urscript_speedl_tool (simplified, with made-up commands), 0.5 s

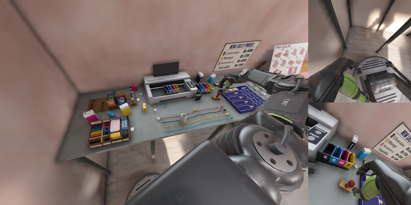R 518 510 603, -1 100 1, 7 0 100, 37, tips 15 21 124, 24 73 126, 6 73 125, -10 40 66, -21 39 60. L -208 787 -106, 67 74 -4, 53 -52 -67, 96, tips 15 12 123, 21 -106 124, 4 -106 125, -13 -107 122, -28 -104 102. Base. Head -33 48. Camera 1419, 0 74 67, 100 0 0

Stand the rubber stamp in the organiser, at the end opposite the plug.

right: speedl(in_tool([0.004, -0.002, -0.001, 0.00, 0.00, 0.00]), a=5)
right: rq_move(157)
right: set_thumb([0.000, 0.000, 0.000])
right: set_index([0.000, 0.000, 0.000])
right: set_middle([0.000, 0.000, 0.000])
right: set_ring([0.000, 0.000, 0.000])
right: set_little([0.000, 0.000, 0.000])
left: speedl(in_tool([0.000, 0.000, 0.000, 0.00, 0.00, 0.00]), a=5)
left: rq_move(0)
left: set_thumb([0.000, 0.000, 0.000])
left: set_index([0.000, 0.000, 0.000])
left: set_middle([0.000, 0.000, 0.000])
left: set_ring([0.000, 0.000, 0.000])
left: set_little([0.000, 0.000, 0.000])
set_base([0.000, 0.000, 0.000])
set_head([0.00, 0.00])
